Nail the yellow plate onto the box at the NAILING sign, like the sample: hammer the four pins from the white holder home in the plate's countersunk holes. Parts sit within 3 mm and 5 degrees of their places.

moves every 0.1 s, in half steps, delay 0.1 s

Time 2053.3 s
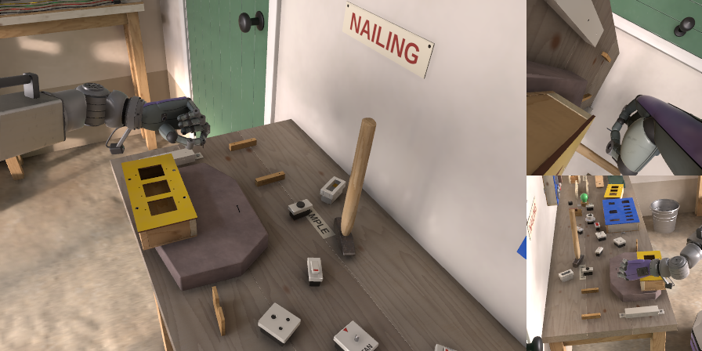C538 R475620424578521441560504580000t517543603i520552602m507532570r492529564l483531557e409598408

hold
hold
hold
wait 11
Rt502513491i503487490
Rt502512492i503488491
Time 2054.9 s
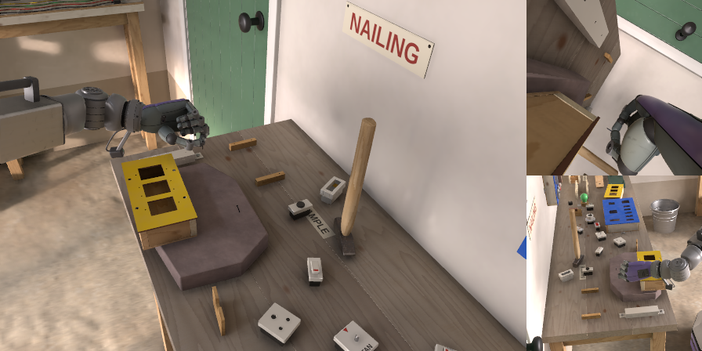C538 R475621424579520441559504581000t517543603i520552602m507532570r492529564l483531557e409599408

Rt502511493i502489492
Rt502510493i502490492
Rt502509494
Ri502491493
hold
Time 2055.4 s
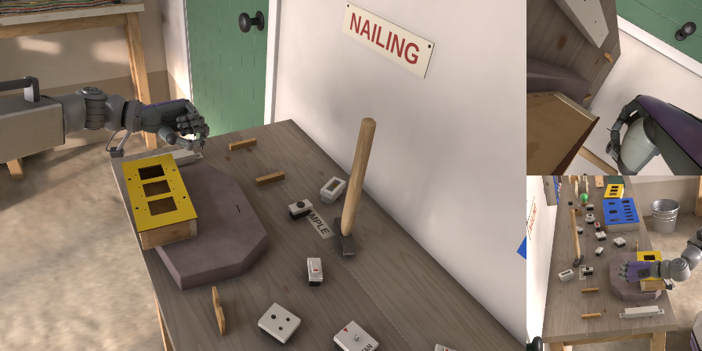C538 R475621424579520441559504581000t517543603i520552603m507532570r492529564l483531557e409599408

hold
Rt502513491i503488490
Rt503515489i504486488
hold
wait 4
Rt502513491i503487489
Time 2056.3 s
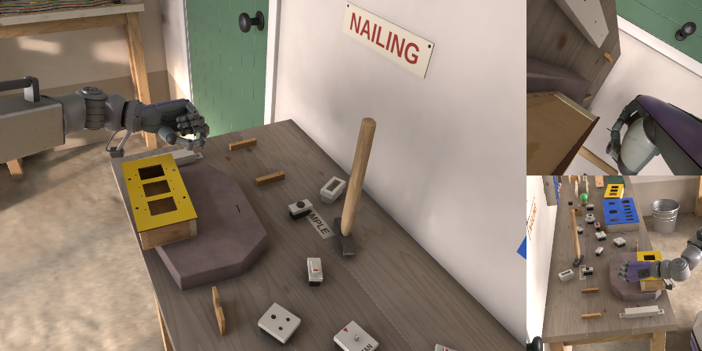C538 R475621424579520441559504581000t517543603i520552603m507532570r492529564l483531557e409599408

Rt502512492i503488491
Rt502511493i502489491
Rt502510493i502490492
Rt502509494
Ri502491493
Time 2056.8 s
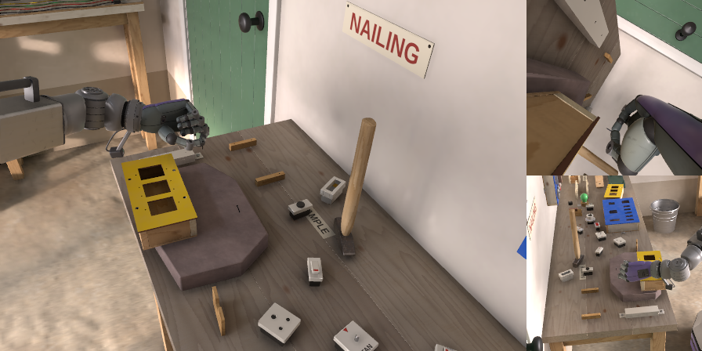C538 R475621424579520441559504581000t517543603i520552603m507532570r492529564l483531557e409599408

hold
hold
Rt502513491i503488490
Rt503515489i504486488
hold
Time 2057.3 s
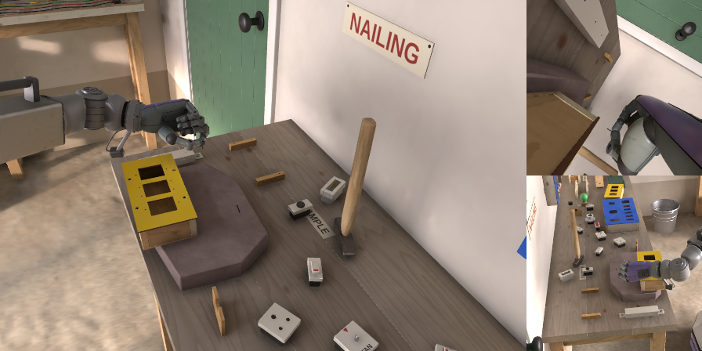C538 R475621424579520441559504581000t517543603i520552603m507532570r492529564l483531557e409599408

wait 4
Rt503513491i503487489
Rt503512492i503488491
Rt502511493i502489491
Rt502510493i502490492
Rt502510494
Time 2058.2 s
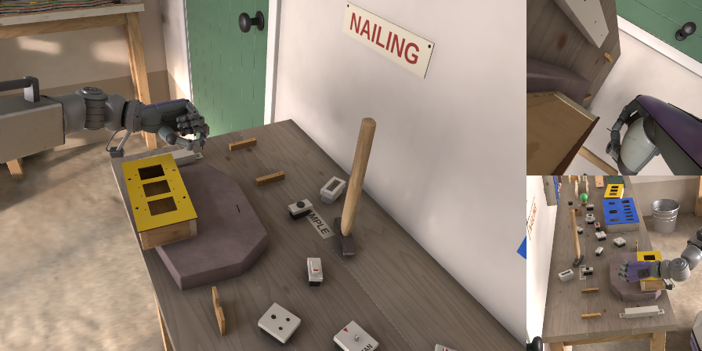C538 R475621424579520441559504581000t517543603i520552603m507532570r492529564l483531557e409599408

Rt502509494i502491493
hold
hold
Rt502513491i503488490
Rt503515489i504486488
